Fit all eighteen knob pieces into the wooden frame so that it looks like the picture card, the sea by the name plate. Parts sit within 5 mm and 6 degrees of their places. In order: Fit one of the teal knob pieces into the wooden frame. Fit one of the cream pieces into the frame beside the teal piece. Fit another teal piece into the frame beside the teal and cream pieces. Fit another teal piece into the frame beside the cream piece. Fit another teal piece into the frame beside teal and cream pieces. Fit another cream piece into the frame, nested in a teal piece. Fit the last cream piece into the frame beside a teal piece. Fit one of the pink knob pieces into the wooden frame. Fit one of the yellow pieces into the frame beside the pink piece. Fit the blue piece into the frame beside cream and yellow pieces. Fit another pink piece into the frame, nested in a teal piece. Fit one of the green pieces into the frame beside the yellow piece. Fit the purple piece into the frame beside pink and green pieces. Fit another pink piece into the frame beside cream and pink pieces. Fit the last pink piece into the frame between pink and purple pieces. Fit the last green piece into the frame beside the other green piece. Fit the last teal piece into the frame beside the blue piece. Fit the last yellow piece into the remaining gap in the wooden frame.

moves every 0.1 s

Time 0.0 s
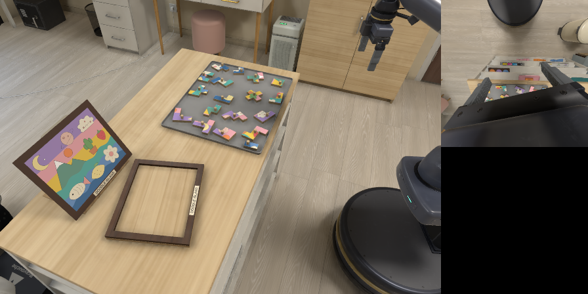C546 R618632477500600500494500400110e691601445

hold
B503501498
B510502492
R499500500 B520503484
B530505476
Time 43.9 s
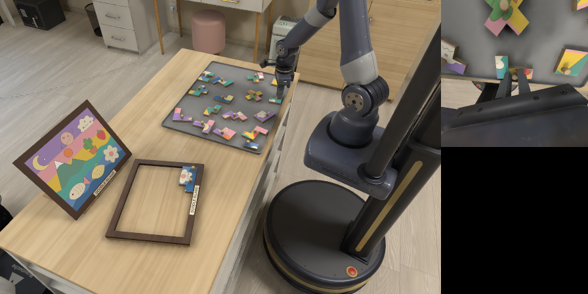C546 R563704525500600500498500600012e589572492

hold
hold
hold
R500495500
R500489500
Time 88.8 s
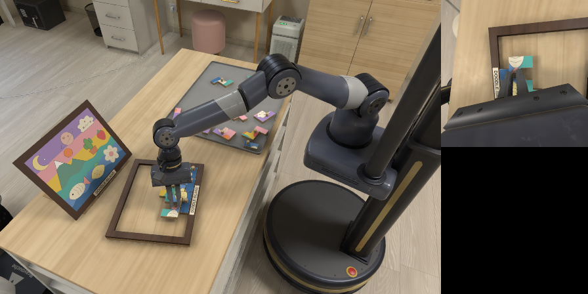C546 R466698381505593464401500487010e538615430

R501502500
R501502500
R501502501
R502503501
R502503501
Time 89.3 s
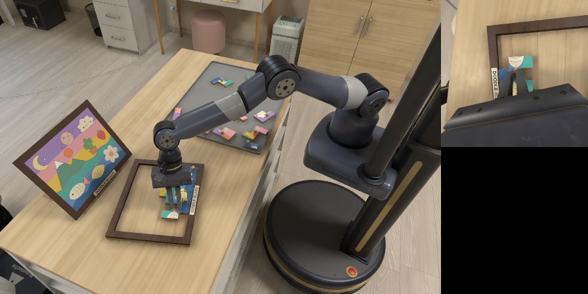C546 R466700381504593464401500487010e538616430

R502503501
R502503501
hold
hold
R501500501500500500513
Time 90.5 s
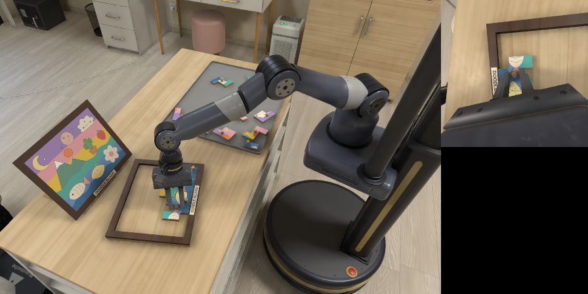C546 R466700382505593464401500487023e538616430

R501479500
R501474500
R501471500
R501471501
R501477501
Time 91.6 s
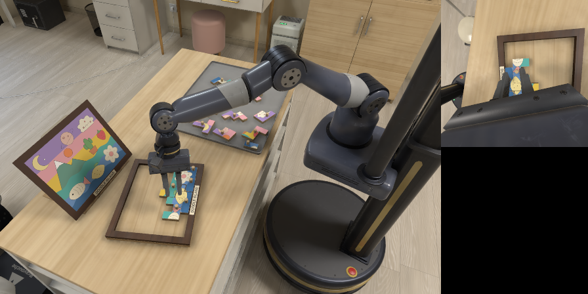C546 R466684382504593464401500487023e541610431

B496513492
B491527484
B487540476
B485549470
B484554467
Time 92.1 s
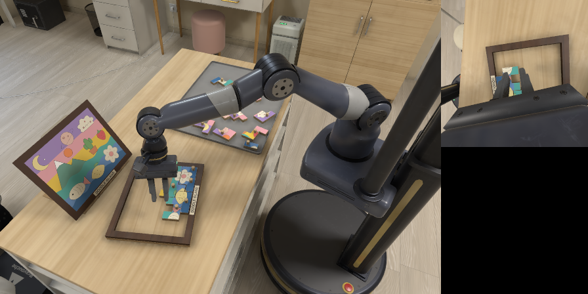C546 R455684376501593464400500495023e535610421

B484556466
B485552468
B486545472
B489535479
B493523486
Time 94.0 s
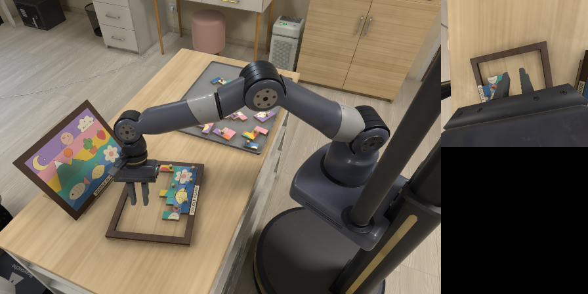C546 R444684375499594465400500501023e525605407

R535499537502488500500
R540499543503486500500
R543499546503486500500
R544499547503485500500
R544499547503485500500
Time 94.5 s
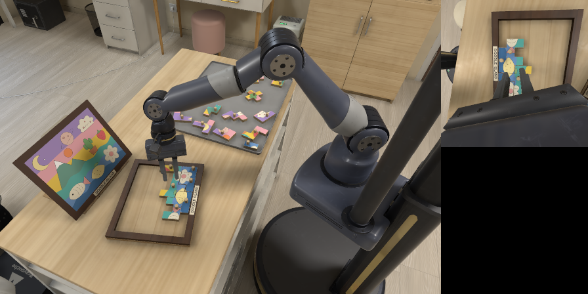C546 R462684396506595469402499479023e536590417

R545499547503485500500
R545499547502485501500
R544499547503485501500
R544499547503485501500
R543499546503486501500
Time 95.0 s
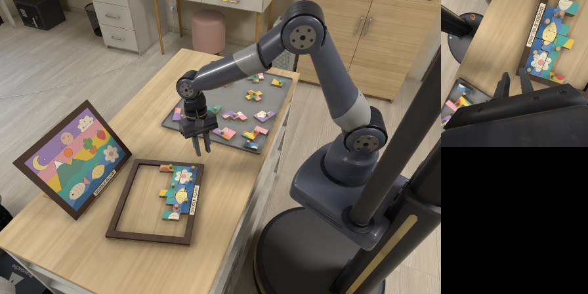C546 R488684425512596477414499450023e549579426

R543499546503486500500
R544499548503485501500
R544499548502485501500
R543499547502485501500
R543499547503485502500
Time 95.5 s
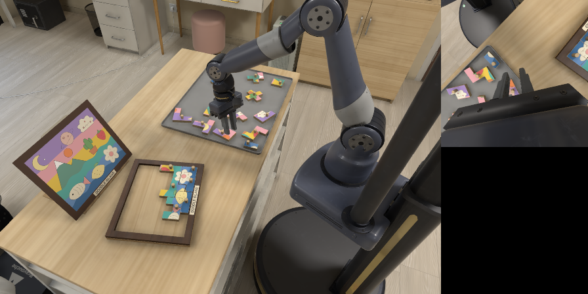C546 R510684451515598484430499428023e561573434

R544499548503485502500
R544500547502485501500
R544501548502485501500
R543503547502486502500
R541510545502486502500
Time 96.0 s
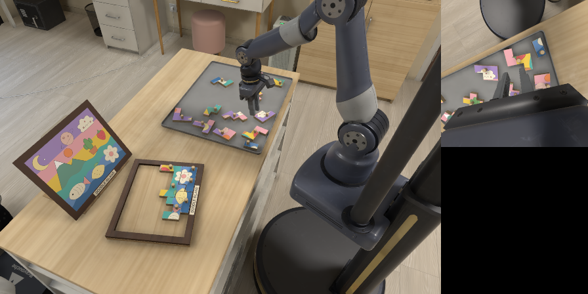C546 R533685477514599491453499412023e572570442

R537517541502487502500
R530523534502490501500
R523525525502493501500
R512519514501496501500
R506512507501498500500
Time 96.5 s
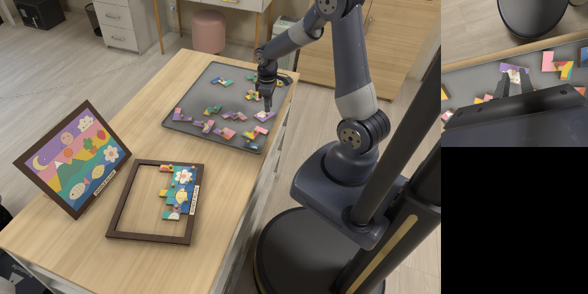C546 R547695493513599495468499405023e574573453

R502506502
hold
R500500500500500500500
hold
R500500500
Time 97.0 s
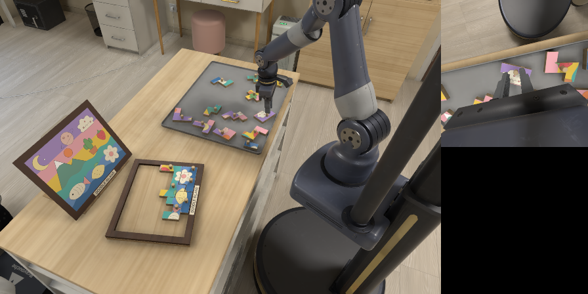C546 R547697493513599496469500405023e573574454

R499505500
R498510500501500500500
R499513500
R500514499
R500510500
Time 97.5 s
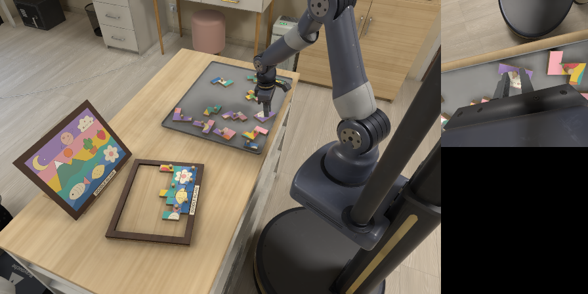C546 R547703493513599496469501405023e571577457

R501505500
hold
hold
R500499500500500500477
hold
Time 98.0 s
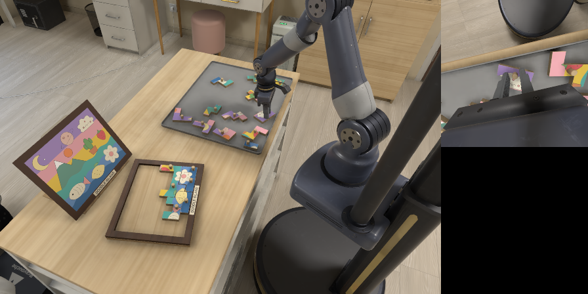C546 R547704494513599496469501405019e570577458

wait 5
R501500499
R500500499
hold
hold
hold
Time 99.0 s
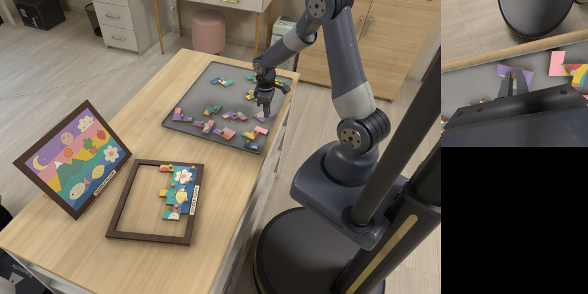C546 R546704493513599496469501405010e570577457

R501496499
R501490499
R499480499
R496473498500502500500
R488473492500507500500
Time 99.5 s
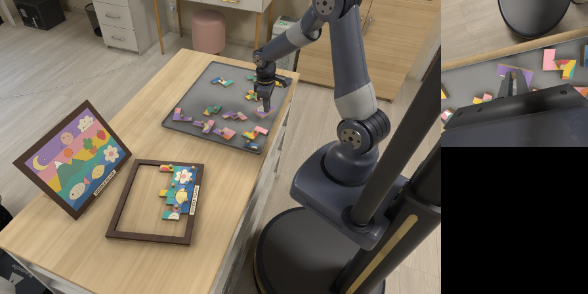C546 R545695492513599496467501406010e573574453

R479478486500513500500
R467486479500520500500
R457494473499526500500
R450498469499529500500
R447499468500531501500
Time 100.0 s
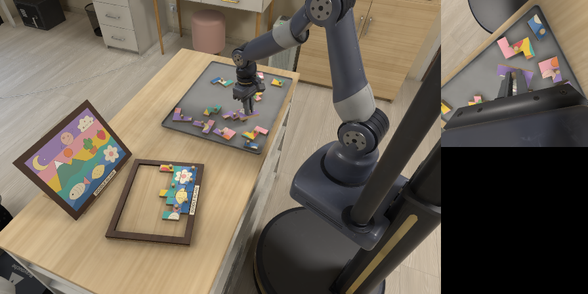C546 R523690478511599491429501430010e567573446

R445500466500532501500
R446500466500532501500
R446500466500532501500
R446500467499532501500
R445500466499533501500
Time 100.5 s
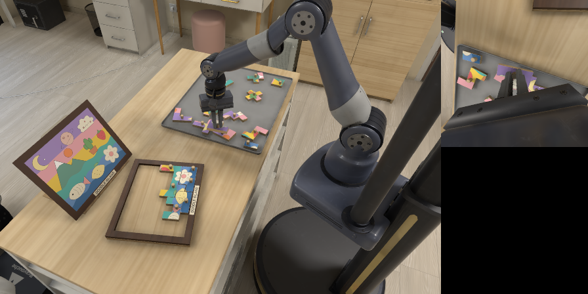C546 R493690459503599487401501484010e554579440

R446500467500532501500
R446499467500532501500
R445500466500532501500
R445500466500532501500
R447500467500532501500
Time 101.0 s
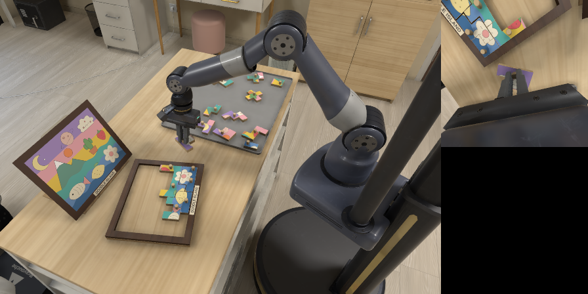C546 R464690439495599488410501543010e540588432

R445500467500533501500
R446501468500532501500
R449504469500530501500
R453507471500528501500
R463510478500522501500
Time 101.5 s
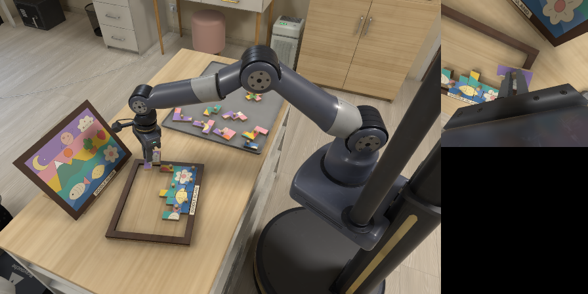C546 R436692421489599492446501584010e524605422

R474511484500516501500
R485508491500510501500
R494504496500504500500
hold
hold
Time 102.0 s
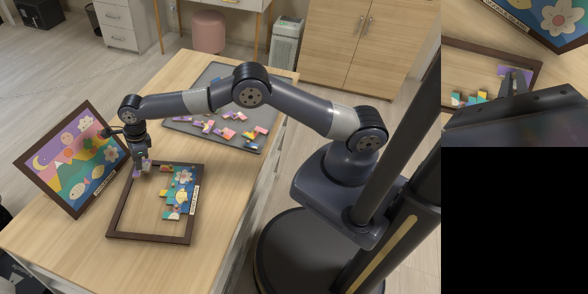C546 R430696418488599494457501590010e519615419

hold
hold
hold
hold
R502499501
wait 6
R501500499500501501500
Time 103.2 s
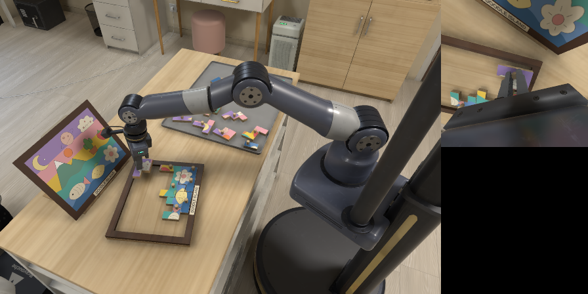C546 R431696418488599494457500590010e519615420

R499502499500502501500
R499503500
R500504500501501500500
R501503500
R501503499
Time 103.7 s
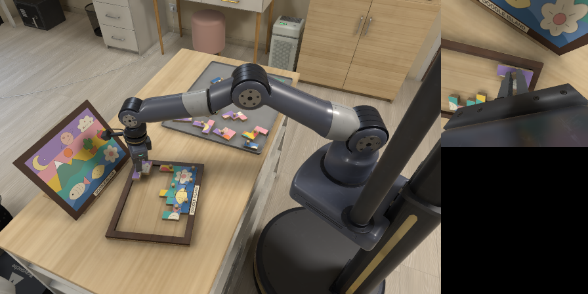C546 R430698418487599495459499591010e519616419

R501502500
R501502500
R501502500
R501502500
R501503501
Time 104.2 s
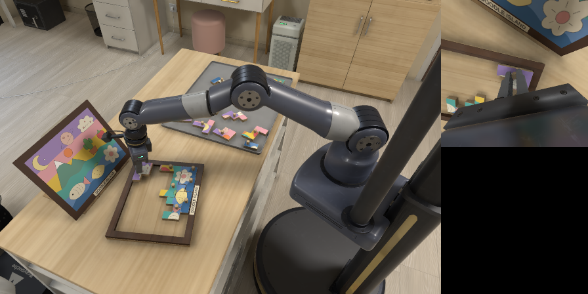C546 R430700418487599495459499591010e518617419

R501503501
R500503501
R500503501
R501502501
hold
R501500500
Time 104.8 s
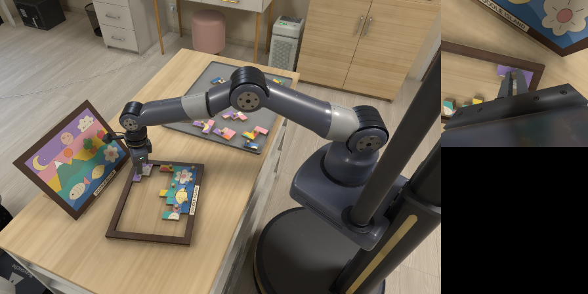C546 R429702418487599495459500591010e518618419

hold
hold
R501500500500500500512
hold
hold
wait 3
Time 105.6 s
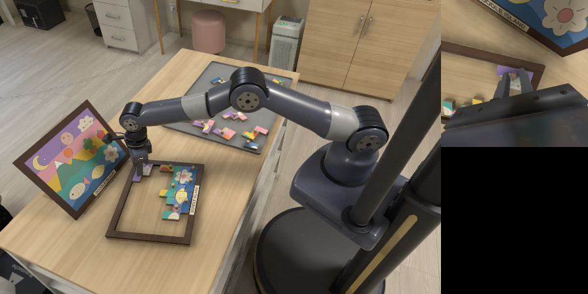C546 R429702418487599495459500591022e518619419

R502494500
R502489500
R502482501500499501500
R504477504500498501500
R510475511499493501500
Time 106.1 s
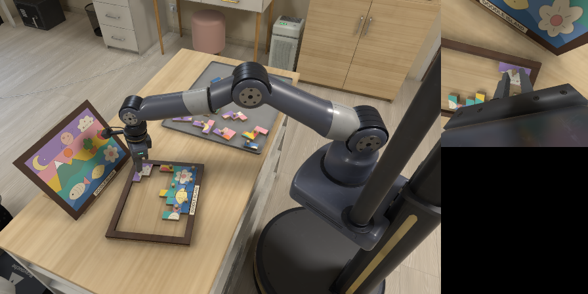C546 R430695419486599495458499591022e520614420

R518479519499487501500
R527487529499480501500
R535493538499474501500
R540497544498471502500
R542498547498469502500
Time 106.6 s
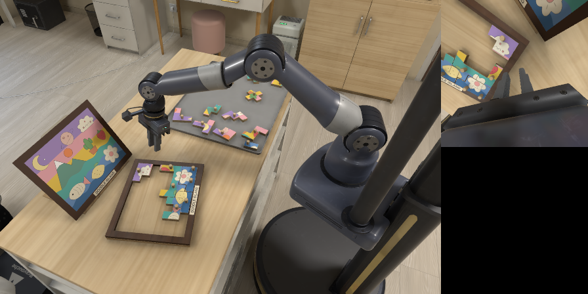C546 R445689436488598487426500567022e529600430

R543499547498468501500
R543499547498467501500
R543500548497467501500
R542501547497468501500
R541505545498469500500
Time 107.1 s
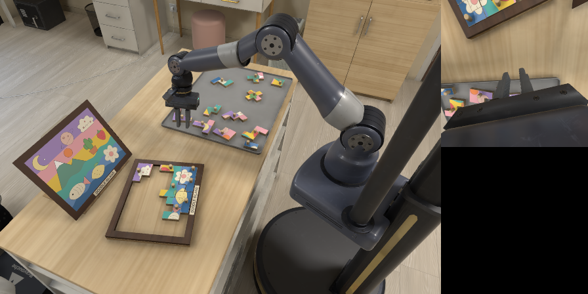C546 R467690463497597477401499512022e538595446

R537509540498472500500
R530513533498477500500
R522514524499483499500
R512510513500490499500
R506506505500496500500
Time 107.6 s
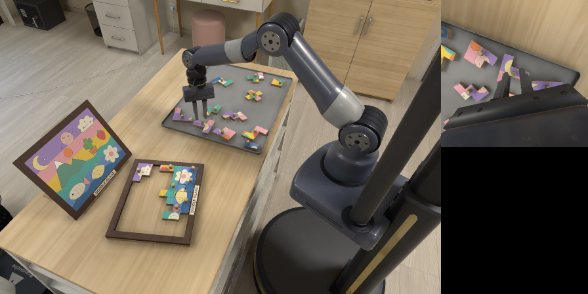C546 R480696479507597475403500475022e540599456

R503502501
hold
hold
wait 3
R500499499
hold
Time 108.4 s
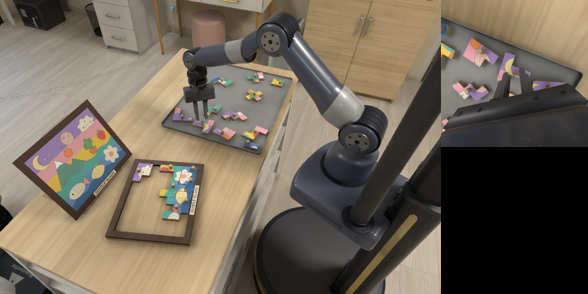C546 R481697480507597475403500474022e540599456

hold
hold
R502504500
R502510500
R501513500
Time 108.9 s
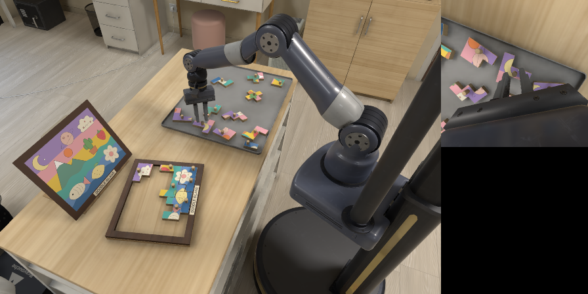C546 R481700480507597475403500474022e539600456

R501512500
R501508500
R501504500
hold
hold
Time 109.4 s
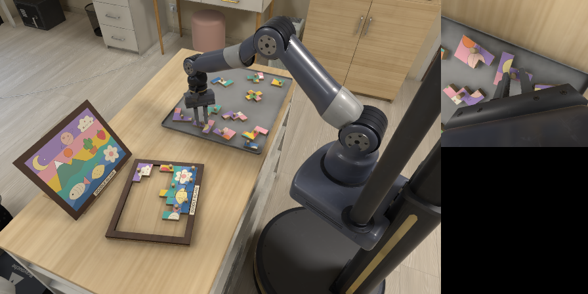C546 R481703480507597475403500474022e538602457

R501499500501499500477
hold
R501499499500500500500
hold
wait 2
R501495500
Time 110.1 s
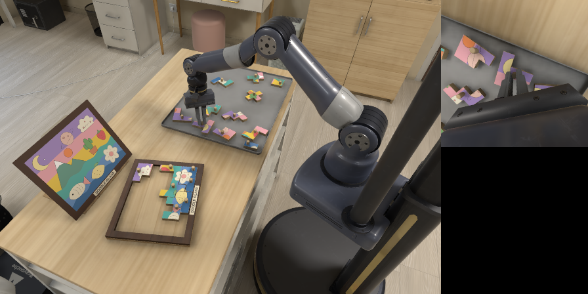C546 R481703480507597476404500473010e538602457

R501489500
R501480499
R499474496500502500500
R495473487500505500500
R490477477500507500500
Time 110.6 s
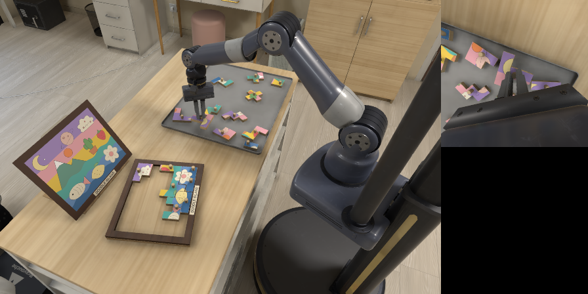C546 R480693477506597475403500477010e541597454

R484485465500511500500
R480494456500515500500
R477498450500518500500
R475498447499519500500
R475499446499519500500
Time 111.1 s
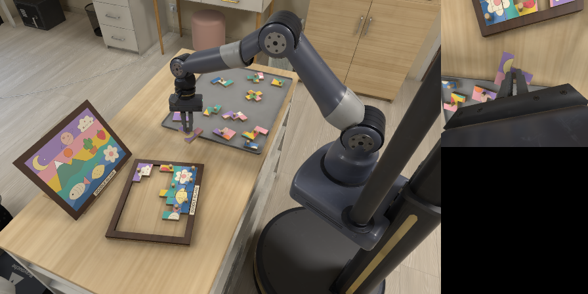C546 R468689453499597475400501506010e538592441

R475499445500519501500
R475499446500519501500
R475498446500519501500
R475499446500519500500
R474499444500520500500
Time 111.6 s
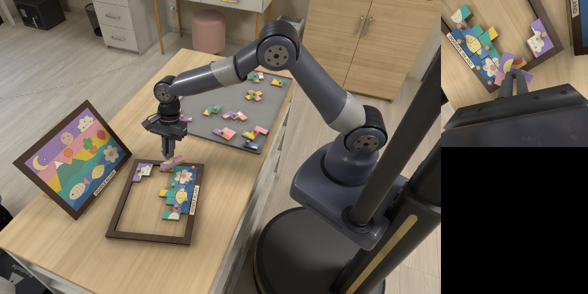C546 R454689421490597477409500541010e534592426

R475499446500519501500
R475499446500519501500
R475499446499519500500
R475500446499519500500
R476502448500519501500
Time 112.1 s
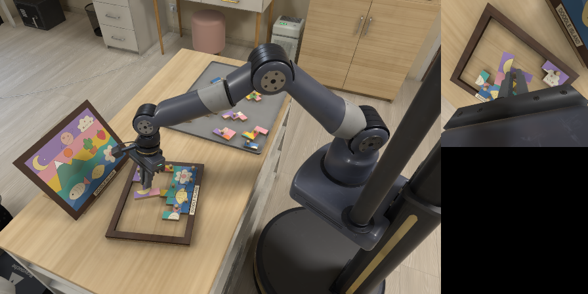C546 R441690391483597482430501571010e528599410

R477505452500517501500
R482507462500513501500
R488508473500510500500
R494505485500506500500
R497503493
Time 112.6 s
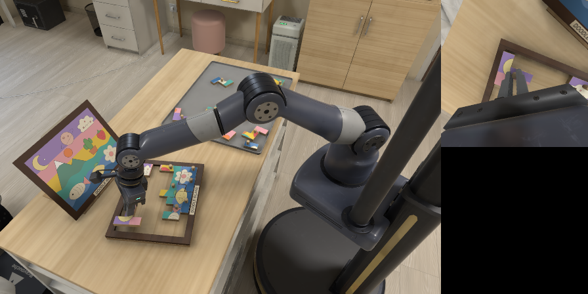C546 R432693372479597487447500585010e523610399

hold
hold
hold
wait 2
R502499501
hold
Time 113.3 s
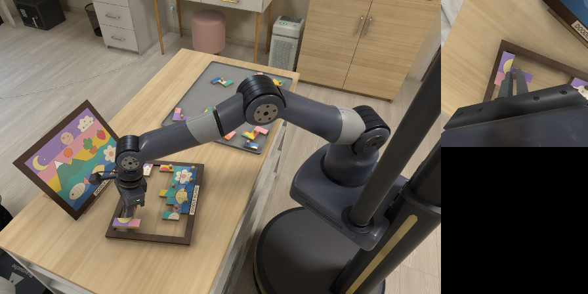C546 R432694372479597487447500585010e523611398

R501499501
hold
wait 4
R501500500500501500500
R501502500500503500500
R501504500
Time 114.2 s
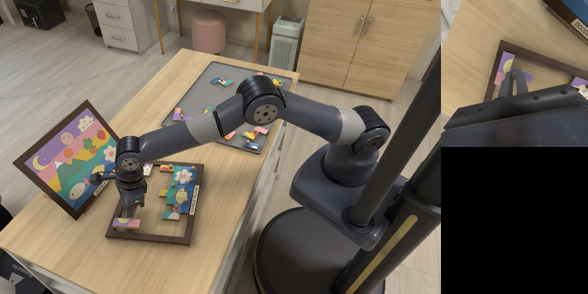C546 R432695372478597487450500586010e523611398

R501505501
R501505501
R501504500
R501504500
R501503500
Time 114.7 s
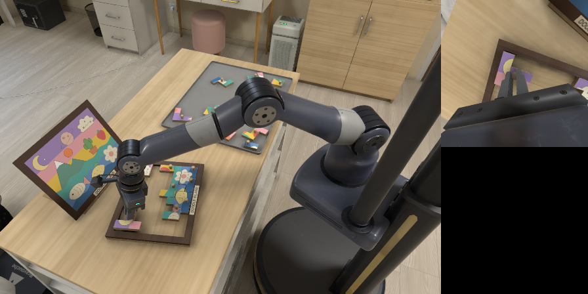C546 R432698372478597488450500586010e522612398

R501503500
R501502500
R501502500
R501503500
R501503500
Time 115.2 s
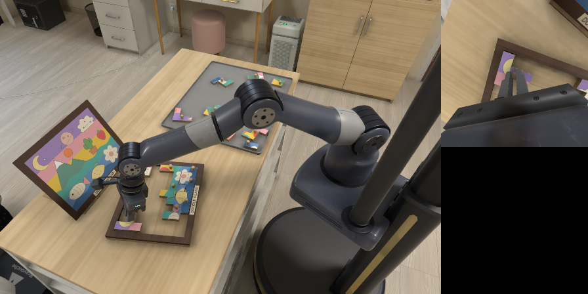C546 R432700372478597488450500586010e522613398

R500503500
R500503500
R501502500
R501501500
hold
hold
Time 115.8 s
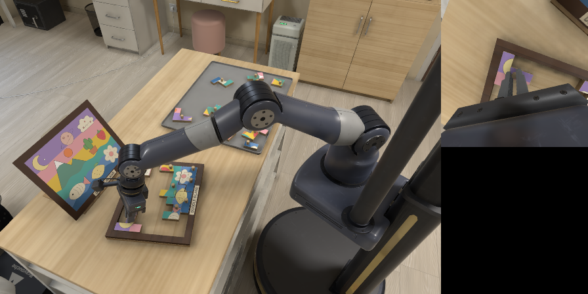C546 R431701372478597488450500586010e521614398

R501501500500500500513
hold
R501500500
hold
hold
hold
